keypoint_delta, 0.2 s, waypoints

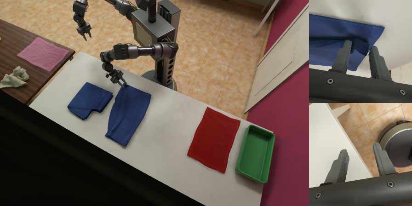R -593 1104 1226, 0 100 0, 66 0 76, 43. L -252 1236 810, 53 81 -26, 44 0 90, 32. Base. Camera 1272, 1 89 45, 100 -1 0

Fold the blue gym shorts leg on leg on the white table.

R500500500 L500500502504500507497500493 B500500500
